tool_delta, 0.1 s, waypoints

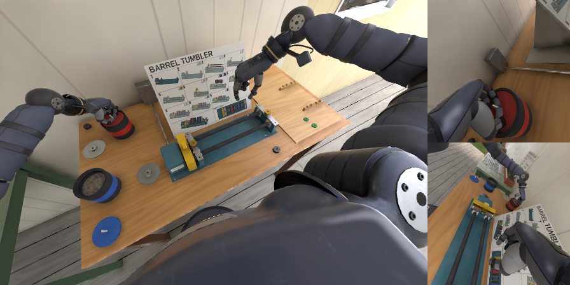R 108 345 406, 0 100 1, -99 0 -16, 17, tips 15 24 125, 16 69 126, 7 43 74, -9 40 66, -21 39 59. L -427 467 406, 0 100 2, -16 2 -99, 0, tips 18 -35 105, 19 -52 106, 6 -45 62, -10 -43 56, -22 -42 50. Base. Camera 1387, 0 85 53, 100 0 0

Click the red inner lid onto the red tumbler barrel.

R497501502500500500501t500499500i500500500m500500500r500499499l500500499 L500500502499502500500t499493498i500505498m500501501r500500500l500500500 B500500500
